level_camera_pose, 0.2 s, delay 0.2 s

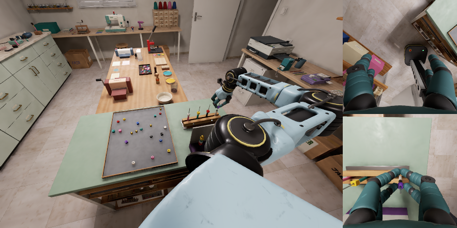R 279 492 565, -6 97 25, 97 0 23, 0, tips 19 -5 131, 19 8 130, -19 15 131, -19 -12 131. L -471 260 -136, 0 100 0, 58 0 81, 112, tips 19 66 131, 19 -66 131, -19 -66 131, -19 66 131. Base. Head -54 46. Camera 619, 0 72 70, 100 0 0
R570623391494597525597500523000t500500500i500500500m500500500r500500500 L382565216500600500558500581112t500500500i500500500m500500500r500500500 B500500500 E500500

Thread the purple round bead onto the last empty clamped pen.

R570628391494597525597500523000t500502499i500497498m500494498r500505498
